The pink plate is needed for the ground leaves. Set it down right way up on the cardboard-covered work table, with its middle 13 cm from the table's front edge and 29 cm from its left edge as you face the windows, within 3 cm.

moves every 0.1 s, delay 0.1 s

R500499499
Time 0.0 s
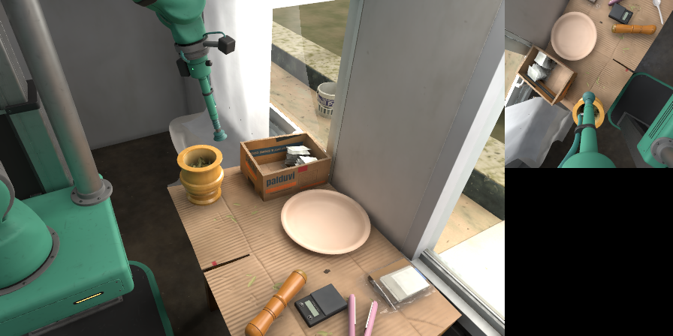C538 R480613429519598501459509409040e399497372

R506501498503501497500
R516503495508503493500
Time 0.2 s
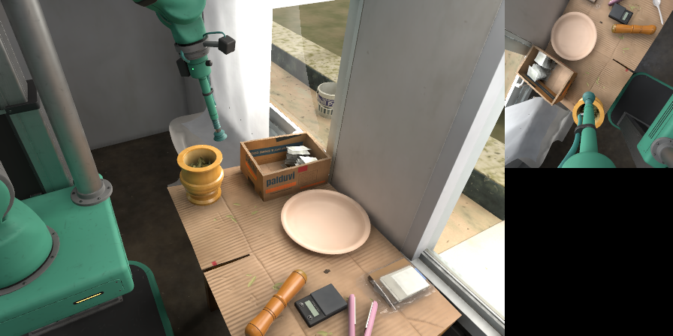C538 R481613429520598501459509409040e399497372

R523505493511504490500
R526506492512504489500
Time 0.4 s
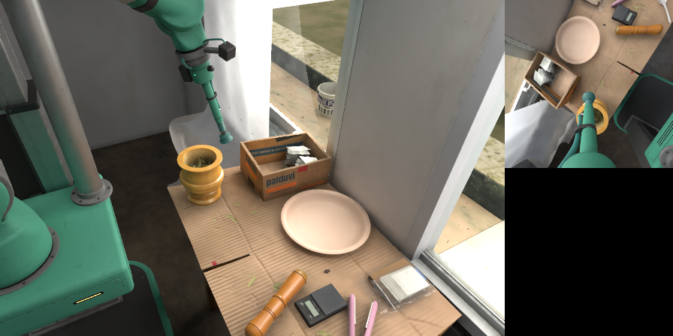C538 R485615428526596507457518412040e397497370

R527508492512505488500
R529510492511505488500
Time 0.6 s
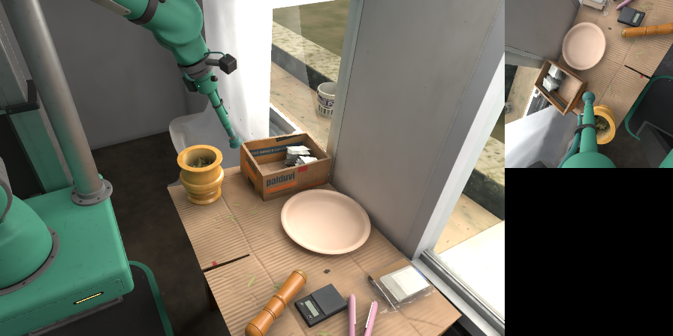C538 R491616426534593515456530415040e396498368

R531513492511505488500
R534516491511506488500
